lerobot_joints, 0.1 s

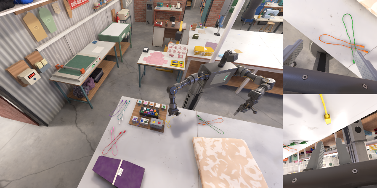R joints 49 80 -99 84 -56 47 158, 221 -490 968, -23 74 -63, -95 -31 -2, 27. L joints 105 2 -99 81 -84 16 169, 541 28 1211, 0 0 -100, 0 -100 0, 110. Torso joints 933. Base. Camera 994 -1199 2391, -64 16 -75, 25 97 -1
{"right_j1.pos": 49.0, "right_j2.pos": 80.2, "right_j3.pos": -98.9, "right_j4.pos": 83.8, "right_j5.pos": -55.7, "right_j6.pos": 47.1, "right_j7.pos": 158.2, "right_grip.pos": 24, "left_j1.pos": 104.6, "left_j2.pos": 2.0, "left_j3.pos": -99.1, "left_j4.pos": 80.9, "left_j5.pos": -83.8, "left_j6.pos": 15.8, "left_j7.pos": 168.5, "left_grip.pos": 100, "t1.pos": 933.1, "forward.pos": 0.0, "left.pos": 0.0, "turn_left.pos": 0.0}

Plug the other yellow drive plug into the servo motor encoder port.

{"right_j1.pos": 44.0, "right_j2.pos": 75.3, "right_j3.pos": -100.4, "right_j4.pos": 76.4, "right_j5.pos": -51.9, "right_j6.pos": 52.4, "right_j7.pos": 157.7, "right_grip.pos": 24, "left_j1.pos": 104.6, "left_j2.pos": 2.1, "left_j3.pos": -99.1, "left_j4.pos": 81.0, "left_j5.pos": -83.8, "left_j6.pos": 15.8, "left_j7.pos": 168.6, "left_grip.pos": 100, "t1.pos": 933.2, "forward.pos": 0.0, "left.pos": 0.0, "turn_left.pos": 0.0}
